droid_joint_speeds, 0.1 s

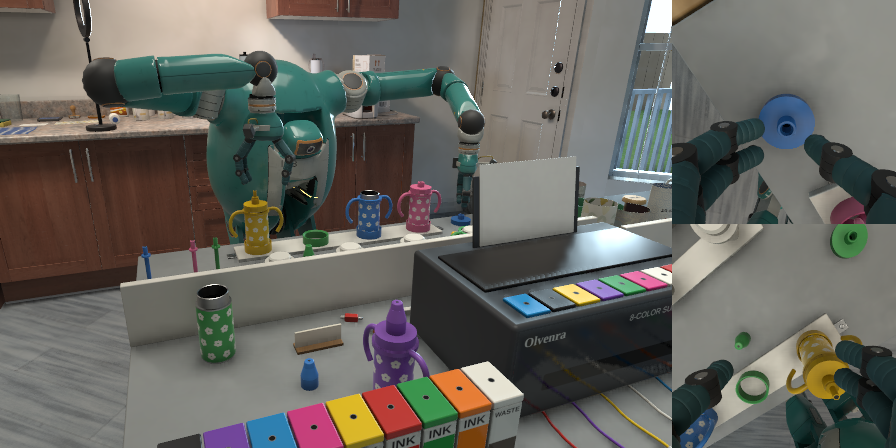R joints 89 77 -58 131 -76 94 32, 344 -211 221, 0 0 -100, -73 -68 0, 76, tips 0 -47 145, 12 46 147, -12 46 147. L joints 56 93 -60 111 -90 71 -11, 390 415 69, 1 0 -100, 71 -70 0, 29, tips 0 24 145, 12 -22 146, -12 -23 147. Torso joints 469. Base. Camera 1288 -659 491, -78 53 -35, 56 83 0

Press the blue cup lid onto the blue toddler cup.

[0.00, 0.00, 0.00, 0.00, 0.00, 0.00, 0.00, 0.39, 0.000, 0.000, 0.000, 0.000, 0.000, 0.000, 0.000, 0.000, 0.000, -0.09, -0.18, -0.07, -0.06, -0.19, -0.10, 0.10, 0.77, 0.000, 0.000, 0.000, 0.000, 0.000, 0.000, 0.000, 0.000, 0.000, 0.000, 0.000, 0.000, 0.00]
